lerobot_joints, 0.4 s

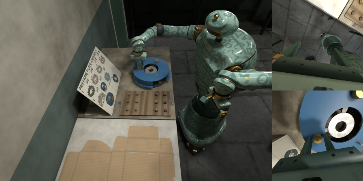R joints 100 34 -78 87 -137 125 120, 567 -182 89, 0 -1 -100, -93 36 -1, 38. L joints 43 136 -14 134 164 -96 50, 284 378 221, 0 0 -100, 0 -100 0, 110. Torso joints 237. Base. Camera 661 785 925, -3 -66 -75, -99 14 -8
{"right_j1.pos": 99.7, "right_j2.pos": 33.6, "right_j3.pos": -78.0, "right_j4.pos": 87.3, "right_j5.pos": -137.2, "right_j6.pos": 125.3, "right_j7.pos": 120.1, "right_grip.pos": 35, "left_j1.pos": 43.2, "left_j2.pos": 136.5, "left_j3.pos": -13.6, "left_j4.pos": 133.6, "left_j5.pos": 164.1, "left_j6.pos": -96.0, "left_j7.pos": 50.0, "left_grip.pos": 100, "t1.pos": 237.4, "forward.pos": 0.0, "left.pos": 0.0, "turn_left.pos": 0.0}

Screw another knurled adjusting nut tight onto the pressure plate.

{"right_j1.pos": 105.3, "right_j2.pos": 34.1, "right_j3.pos": -86.4, "right_j4.pos": 87.1, "right_j5.pos": -127.8, "right_j6.pos": 117.7, "right_j7.pos": 70.1, "right_grip.pos": 35, "left_j1.pos": 43.2, "left_j2.pos": 136.4, "left_j3.pos": -13.6, "left_j4.pos": 133.7, "left_j5.pos": 164.1, "left_j6.pos": -96.0, "left_j7.pos": 50.0, "left_grip.pos": 100, "t1.pos": 237.4, "forward.pos": 0.0, "left.pos": -0.1, "turn_left.pos": 0.0}
